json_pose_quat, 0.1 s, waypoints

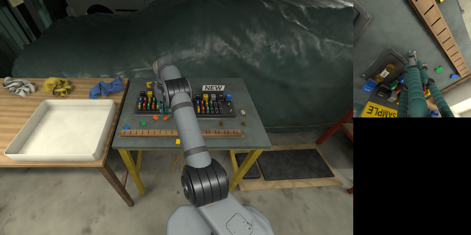R 670 232 45, -1 0 -100, -100 -1 1, 28. Base. Head 0 49. Camera 18 169 754, 66 0 -75, 0 -100 0
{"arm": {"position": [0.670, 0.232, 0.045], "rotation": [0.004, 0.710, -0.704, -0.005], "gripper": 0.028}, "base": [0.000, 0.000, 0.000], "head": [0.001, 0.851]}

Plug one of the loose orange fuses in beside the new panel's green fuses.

{"arm": {"position": [0.671, 0.232, 0.036], "rotation": [0.003, 0.710, -0.704, -0.004], "gripper": 0.008}}
